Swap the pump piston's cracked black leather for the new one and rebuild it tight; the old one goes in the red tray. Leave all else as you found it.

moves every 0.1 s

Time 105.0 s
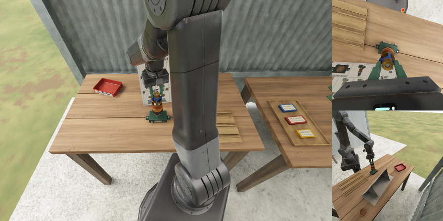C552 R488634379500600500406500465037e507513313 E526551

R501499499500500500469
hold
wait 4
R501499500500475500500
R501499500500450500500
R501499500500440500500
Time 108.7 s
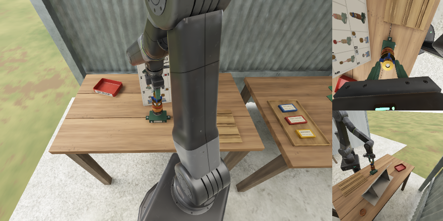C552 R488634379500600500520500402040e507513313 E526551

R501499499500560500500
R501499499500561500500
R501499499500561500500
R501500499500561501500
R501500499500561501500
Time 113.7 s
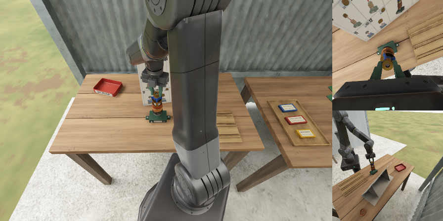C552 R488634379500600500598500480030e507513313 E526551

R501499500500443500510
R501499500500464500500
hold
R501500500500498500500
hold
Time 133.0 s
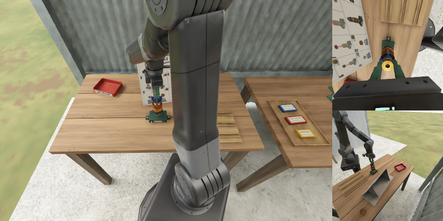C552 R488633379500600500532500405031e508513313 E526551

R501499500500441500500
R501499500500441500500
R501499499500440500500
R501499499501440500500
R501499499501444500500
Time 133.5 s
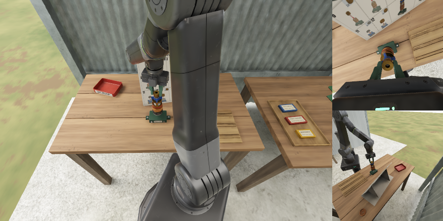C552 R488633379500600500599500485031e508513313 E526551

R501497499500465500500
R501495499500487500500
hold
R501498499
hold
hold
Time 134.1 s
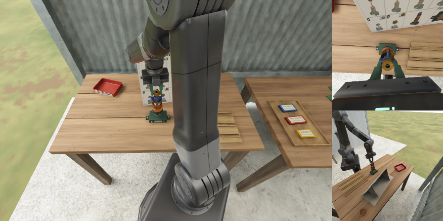C552 R488632379500600500599500517031e508512312 E526551

R501494500
R501489499500501500500
R501484496500506500500
R501483493500514500500
R502486490500524500500
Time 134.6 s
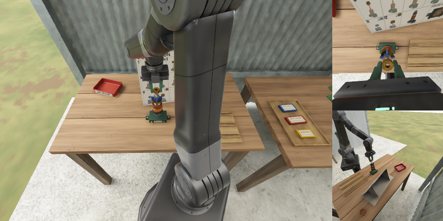C552 R488626378500600500600500507031e510511308 E526551

R502492486500533500500
R502496484500538500500
R503499483500540500500
R503500484500541501500
R503502483500541501500
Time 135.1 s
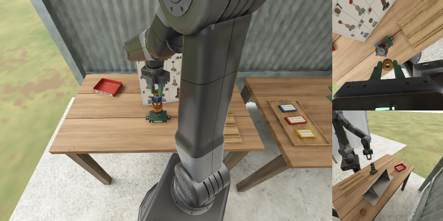C552 R489624370500600500581500442031e513509301 E526551

R502504483499541500500
R502506483499541500500
R503509484500541500500
R503511484500541500500
R503514483500541500500
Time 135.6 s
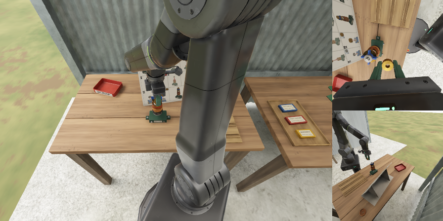C552 R490628363500600500526500404031e515508297 E526551

R502518483500541500500
R502525483500541500500
R503531484500541500500
R503539485500538500500
R502546486500535501500
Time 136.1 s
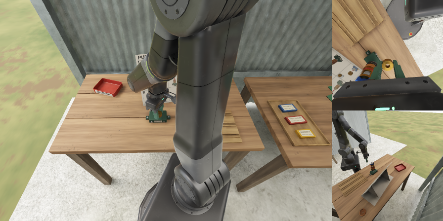C552 R491643354500600500447500415031e510510303 E526551

R502550489500528501500
R502551492500520500500
R502551494500513500500
R501549496500508500500
R501541498500504500500
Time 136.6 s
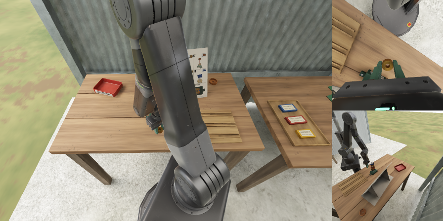C552 R492671349500600500421500438031e490523325 E526551

R501531499
R501520499
R501512499501501501511
R501505499
R501501499500500500500
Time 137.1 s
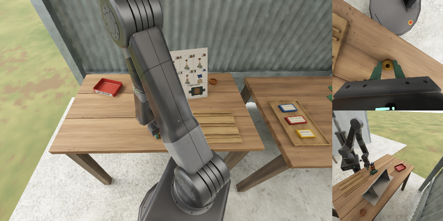C552 R492681349500600500420500440031e483532335 E526551

hold
hold
R500500500
hold
hold
R501490500
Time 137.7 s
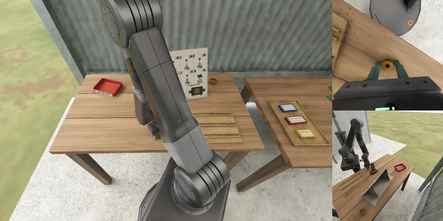C552 R492681349500600500420500440042e483532335 E526551

R501479500
R501466499
R500456499
R500450499
R501448499
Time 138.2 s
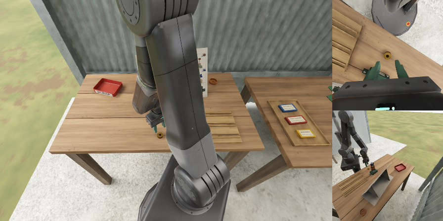C552 R492660349500600500420500440042e497517318 E526551

R501447500
R500447501499501500500
R501448503497507501500
R502450506494515503537
R502460510489524505500
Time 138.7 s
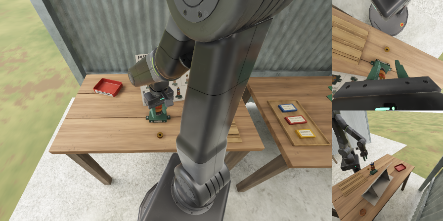C552 R492633351496600495412494452044e516508295 E526551

R502470514486532507500
R502481517484536507500
R502487517484536507500
R501491517485536507500
R501494517485536508500
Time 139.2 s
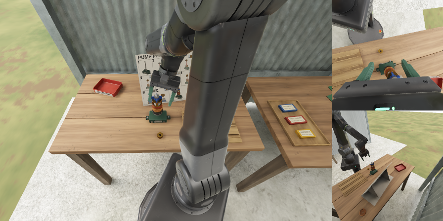C552 R493624360473594477405477520079e518509301 E526551

R501497517485536508500
R501498518485536508500
R501500519485536507500
R500502519485536507500
R499506520485536508500
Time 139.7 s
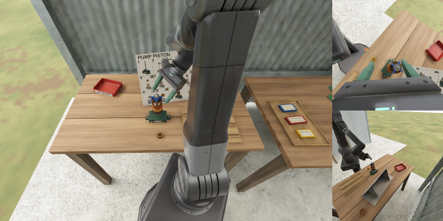C552 R492624370445581480443481580079e521511313 E526551

R499510519485535508500
R498518519486534507500
R495527518487532506500
R492538513491523505500
R490546507495513503500
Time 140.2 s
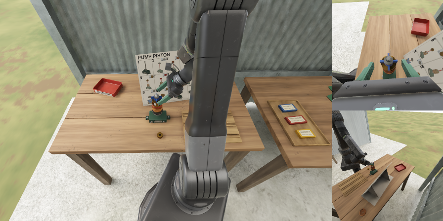C552 R489639379430571496493499600079e524517328 E526551

R490546502498506501500
R492541499
R495529498
R498518499501500500460
R500508499501500500460
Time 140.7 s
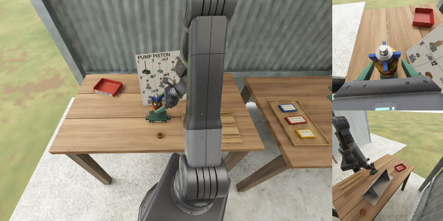C552 R486656379429571498496500600079e522527344 E526551

R501502499500500500460
hold
R500499499500500500460
R500499499500500500490
R500499499500500500490
R500499499500500500490
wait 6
R499498498
hold
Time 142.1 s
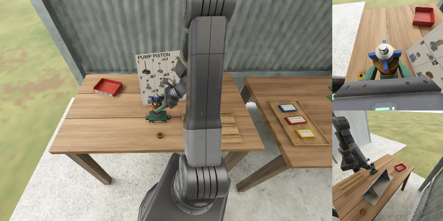C552 R486656379430571497496500600056e522527344 E526551

hold
hold
R500493499
R500486499
R500474499
R500464499
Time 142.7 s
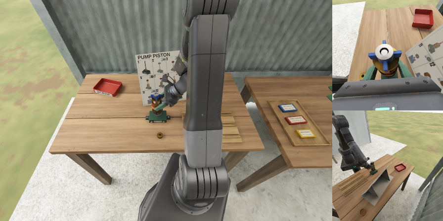C552 R486651379430571497496500600056e522524339 E526551

R500458499
R500455499
R500456499
R501458497
R505466492
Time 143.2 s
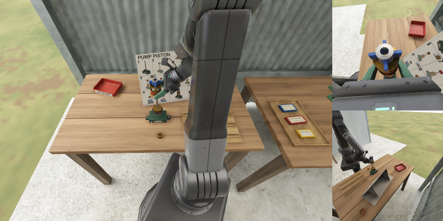C552 R486629379430571497496500600056e523514321 E526551

R511474485
R520487473
R527499463
R529511460
R528521462
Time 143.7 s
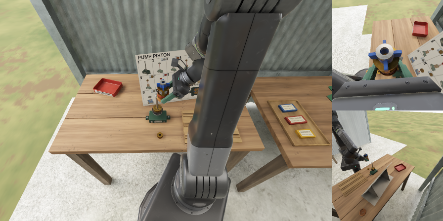C552 R497624365429571498497500600056e527510308 E526551

R525532467
R521540472
R516545477
R513548482
R510550487
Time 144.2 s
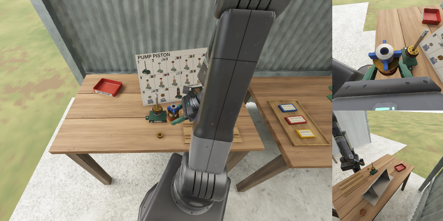C552 R507646351429571498496500600056e534516325 E526551

R507551490
R505551493
R503549495
R502541497
R501531498
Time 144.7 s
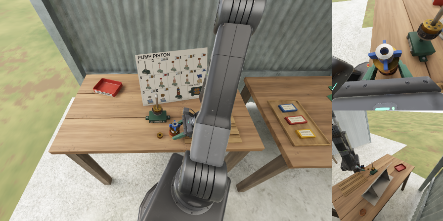C552 R509673348429571497496500600056e544537354 E526551

R501520499
R500513499500500500523
hold
R500500499
R500500499
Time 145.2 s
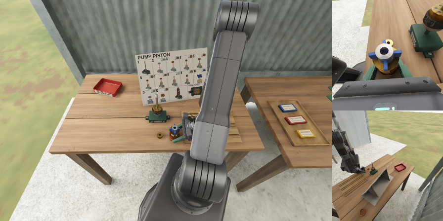C552 R509680348429571497496500600064e546544360 E526551

hold
hold
hold
hold
R500493499
R500484499
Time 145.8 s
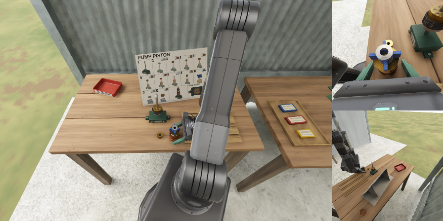C552 R509678348429571497496500600079e546543359 E526551

R500471499
R500460499
R500451498
R499449500
R498459506501500499500
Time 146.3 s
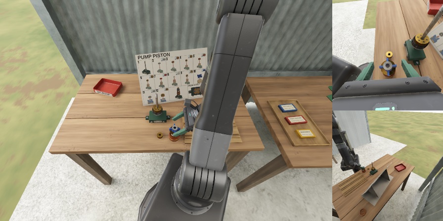C552 R509655349430571498496500600079e538523337 E526551

R496472515501500496484
R494488529500500493500
R492499541500500491500
R488506547500500490500
R484508547500500489500
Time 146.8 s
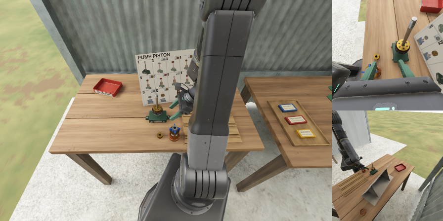C552 R505652367441581497496500600063e528519330 E526551

R475508541501500490500
R467507533501500492500
R463507519501500495500
R464508507
R476510500
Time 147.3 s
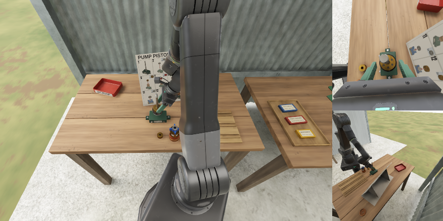C552 R487657379450587498496500600063e515522336 E526551

R490510499
R498507499
hold
hold
R501499498500500500460
R501499499500500500460
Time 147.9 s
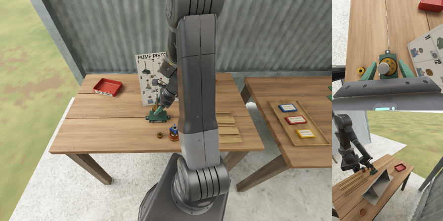C552 R486659379450587498496500600063e513524338 E526551

R501499499500500500460
hold
R500499499500500500460
R500499499500500500490
R500499499500500500490
R501499499501500500490
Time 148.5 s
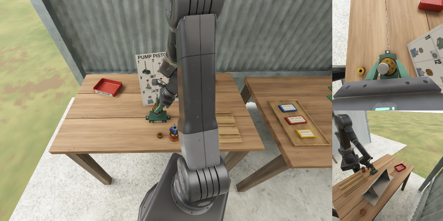C552 R486659379450587498496500600046e513524338 E526551

hold
hold
hold
hold
R501492499
R501482499
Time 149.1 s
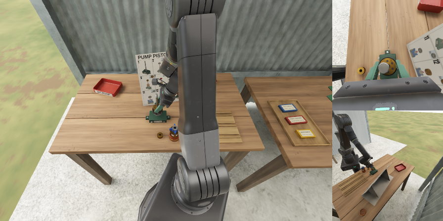C552 R486657379450587498496500600046e513523337 E526551

R500468499500500500500
R500458499
R501451498
R501449499
R500450499
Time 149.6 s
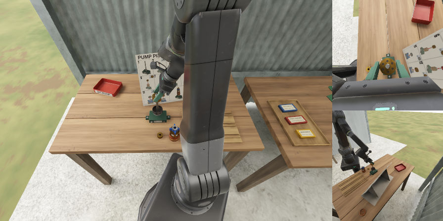C552 R486634379450587498496500600046e517514319 E526551

R499453498
R497462492
R493474484
R487488471
R482500461
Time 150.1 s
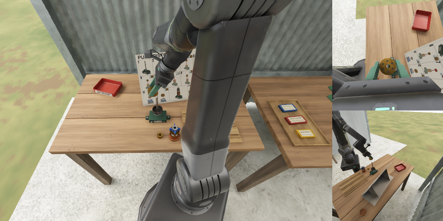C552 R482620370450587498496499600046e519509302 E526551

R481513457
R482524460
R485533467
R488540473
R491545479
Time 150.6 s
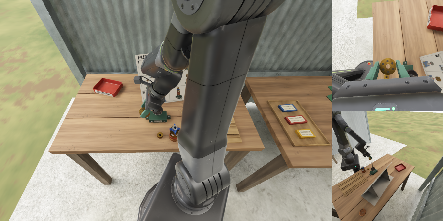C552 R473637352450587498496499600046e516508300 E526551

R494548484
R496549489
R498550492
R499550494
R500548496
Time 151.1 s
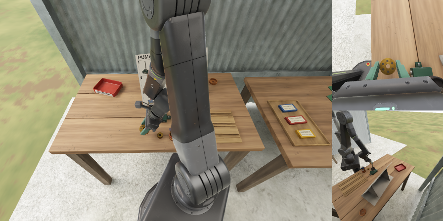C552 R471664347450587498496500600046e503519326 E526551

R501540498
R502531498
R502520499
R500512499500500500510
R500505499
